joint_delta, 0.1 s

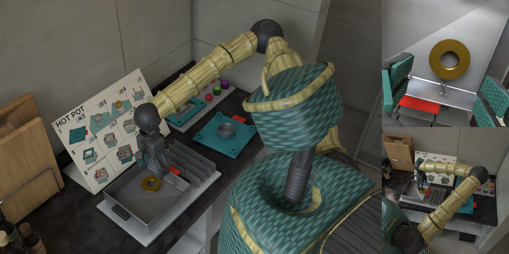R joints 113 26 72 120 -75 -74 -11, 563 43 111, 0 0 -100, 99 17 0, 86. Torso joints 508. Base. Camera -230 523 1121, 58 -47 -67, -64 -77 -1

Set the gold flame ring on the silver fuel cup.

R497486504493500504508500 B500500500
